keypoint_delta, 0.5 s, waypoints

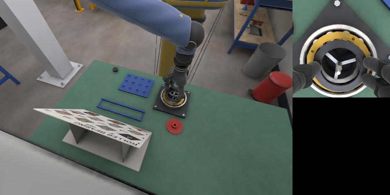R 155 622 457, 1 100 0, -34 0 94, 68, tips 0 -45 177, 15 45 178, -15 46 178. Base. Camera 707, 0 83 56, 100 0 0

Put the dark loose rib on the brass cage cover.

R501512498495500512506501484t500524494i500480497m500480497 B500500500
